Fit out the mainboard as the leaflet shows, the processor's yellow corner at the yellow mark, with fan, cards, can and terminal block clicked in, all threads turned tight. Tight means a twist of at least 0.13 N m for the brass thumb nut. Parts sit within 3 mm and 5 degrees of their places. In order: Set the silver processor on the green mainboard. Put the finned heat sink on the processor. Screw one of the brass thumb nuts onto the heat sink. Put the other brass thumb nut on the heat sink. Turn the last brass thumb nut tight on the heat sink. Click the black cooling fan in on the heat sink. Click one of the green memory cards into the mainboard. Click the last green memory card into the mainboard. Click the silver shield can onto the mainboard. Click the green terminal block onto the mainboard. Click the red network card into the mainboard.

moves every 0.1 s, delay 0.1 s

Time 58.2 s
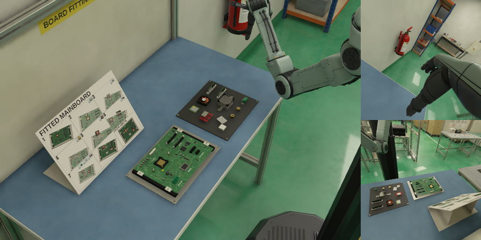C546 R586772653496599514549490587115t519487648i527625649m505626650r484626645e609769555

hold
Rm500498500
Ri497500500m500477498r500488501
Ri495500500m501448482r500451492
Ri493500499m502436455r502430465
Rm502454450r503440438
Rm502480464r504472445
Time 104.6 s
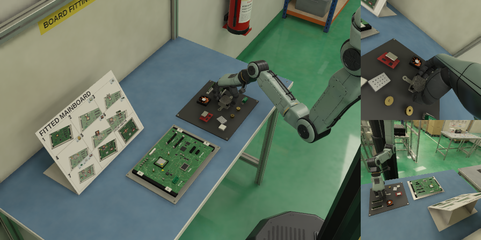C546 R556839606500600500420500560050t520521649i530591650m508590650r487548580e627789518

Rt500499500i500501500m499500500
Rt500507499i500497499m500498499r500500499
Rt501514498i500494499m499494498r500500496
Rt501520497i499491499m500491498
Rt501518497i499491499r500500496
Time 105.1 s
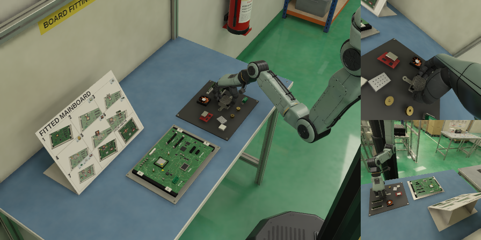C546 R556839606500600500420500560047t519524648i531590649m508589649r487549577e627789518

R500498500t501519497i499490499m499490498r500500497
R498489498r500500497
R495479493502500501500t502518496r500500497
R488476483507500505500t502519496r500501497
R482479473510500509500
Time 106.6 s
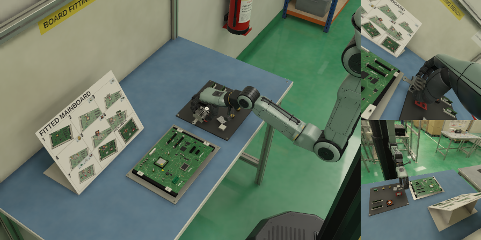C546 R524822564472594517423467555046t519524649i530589650m508588650r487551567e638792498

R468498460496498503500
R467499460497498503500
R468500460497498502500
R468500460497498501500
R468500462496498497500
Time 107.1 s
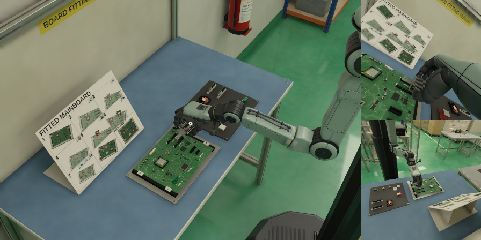C546 R504821539469594511423468555046t519524649i530589650m508588650r487551567e631791500

R468501464494499492500
R471502468494499487500
R474502472495499484500
R477502474496499485500
R479503477497499487500
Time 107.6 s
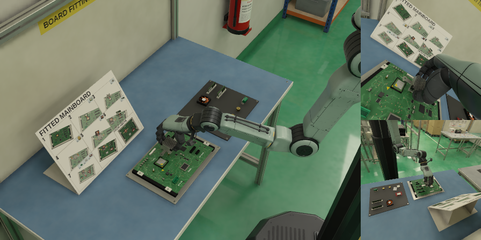C546 R491823523489599503418489556045t519524649i530589650m508588650r487551567e607787500

R484504482498500491500
R488505487499500495500
R494507492
R498507496
R500504499
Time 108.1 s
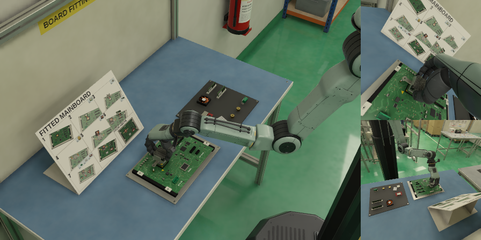C546 R485826515501600501417500556045t519524649i530589650m508588650r487551567e597783499

hold
hold
R500502500499501502500
R500504500499502503500
R500505501
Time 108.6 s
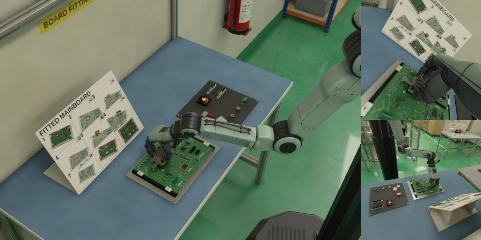C546 R485828515499600500418499557045t519524649i530589650m508588650r487551567e598783499

R500505500
R500505500
R500506500
R500506500
R501506500
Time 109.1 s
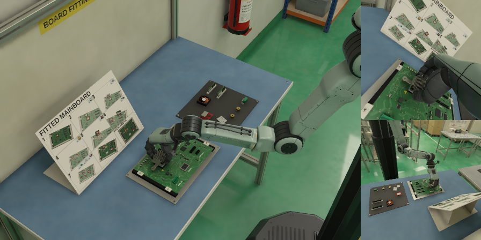C546 R485831515498600499418499557046t519524649i530589650m508588650r487551567e599784499

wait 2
R500501500t501514498i500493499m500493498r500501500
Rt500505499i500498499m500497499
Rt500499500i500501500m500501500r500499500
Rr500499500
Ri500501500m500501500
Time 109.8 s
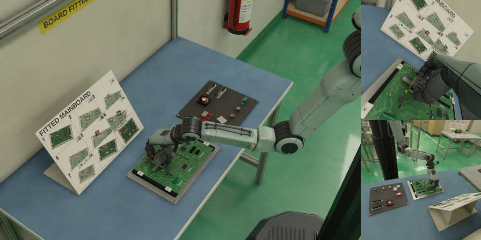C546 R485832515498600500418498557048t519522649i530590650m508589650r487551567e599784499

Rt500499500i500501500m500501500
Rt500497500i500503500m500503500
Rt500493500i500506500m500507500r500499503
Ri500506500r500499506
Ri500503500r500499506
Rt500499500m500501500r500499507
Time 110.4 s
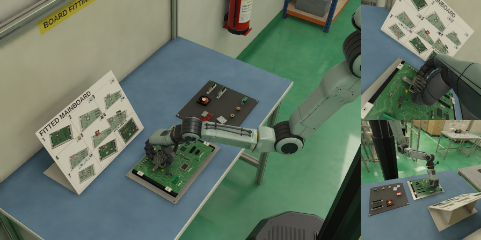C546 R485832515498600500418498557062t519516649i530597650m508597650r487549573e599784499

Rr500499506
R500499500r500499505
R500496500r500500503
R500491500
R500486500
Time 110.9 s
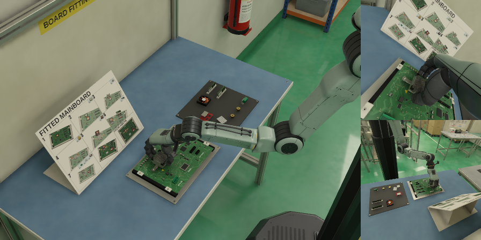C546 R485830515498600500418498557062t519515649i530597650m508597650r487548580e599784499

R500484500
R500490500
hold
R500500500
hold
R501499501t500502500i500498500m500498500
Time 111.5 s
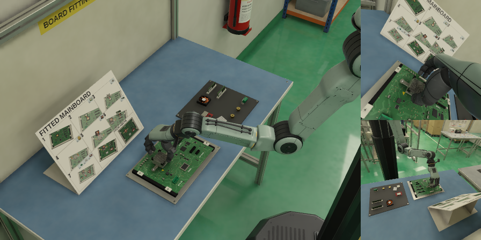C546 R485826515498600500418498557062t519515649i530597650m508597650r487548580e598783499

R508493507500500502500t500505500i500495500m500495500
R516488514501500505500t500509500i500492500m500491500
R525489521502499510500t500511500i500490500m500490500
R532493526504499515500t500511500i500489500m500489500
R536496529505499517500t500510500i500493500m500495500
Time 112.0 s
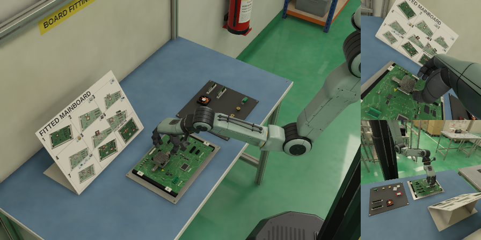C546 R494821524483599503419485556039t519527649i530585650m508585650r487548580e614789500

R538498531506499516500t500503500i500495500m500495500
R539499533505500510500t500503500i500496500m500496500
R540500536505500503500t500502499i500498499m500498499
R540500538504499499500t501509498i500495499m500496499r500500497
R540501537504499497500t500500499i501500500m500499500r499500500
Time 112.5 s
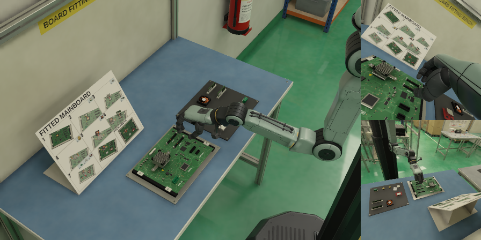C546 R515820543469595510421469552025t520534648i530578649m508579649r487548579e639792498

R540501537504500497500t500504499i500498500m500497500r500500499
R540502537503500497500t500497501i500501500m500501500r500500502
R539503537503499497500t500501500i500499500m500499500r501500500
R539504537504499496500t500497501i500501500m500501500r500500501
R540506537504500496500i500501501
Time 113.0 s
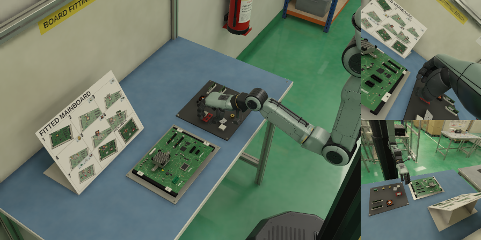C546 R537822564474595515418470549023t520535648i531577649m508578649r487548579e646791492

R540506537503500496500
R539507537502500495500
R538508537501500494500
R536510536496499490500
R532512534491499487500
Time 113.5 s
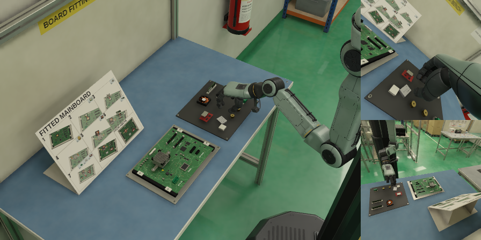C546 R558826584483597516415478547026t520533648i531579650m508578649r486548580e642792493

R527513531489500487500
R523514526490500489500
R516514518493500492500
R511513511496500496500
R506512505498500498500
